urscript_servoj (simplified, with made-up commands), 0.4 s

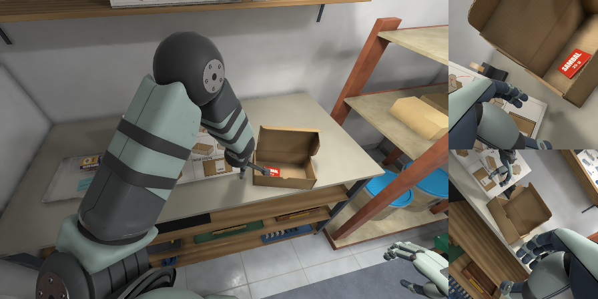R joints 169 55 -13 136 -4 -5 -85, 403 -218 201, 17 19 -97, 64 72 25, 37, tips 13 14 104, 18 64 105, 4 64 105, -10 64 102. L joints 134 2 9 116 21 15 22, 517 218 122, -1 0 -100, -94 -34 1, 61, tips 12 -3 104, 20 -76 106, 5 -76 105, -8 -34 55. Torso joints 748. Base. Head 33 47. Camera 122 43 681, 57 37 -73, 54 -84 0
right: servoj([2.9485, 0.9572, -0.2347, 2.3709, -0.0733, -0.0832, -1.4781])
right: rq_move(138)
right: set_thumb([0.013, 0.014, 0.104])
right: set_index([0.018, 0.064, 0.105])
right: set_middle([0.004, 0.064, 0.105])
right: set_ring([-0.010, 0.064, 0.102])
left: servoj([2.3450, 0.0281, 0.1538, 2.0255, 0.3736, 0.2693, 0.3852])
left: rq_move(63)
left: set_thumb([0.012, -0.003, 0.104])
left: set_index([0.020, -0.076, 0.106])
left: set_middle([0.005, -0.076, 0.105])
left: set_ring([-0.008, -0.034, 0.055])
set_torso([0.748])
set_base([0.000, 0.000, 0.0000])
set_head([0.5756, 0.8188])

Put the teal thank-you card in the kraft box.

right: rq_move(137)
left: servoj([2.5617, 0.2618, -0.0556, 2.2111, 0.2632, 0.1583, 0.1463])
left: set_thumb([0.012, -0.002, 0.105])
left: set_index([0.020, -0.077, 0.105])
left: set_ring([-0.008, -0.034, 0.054])
set_base([0.000, 0.000, -0.0004])
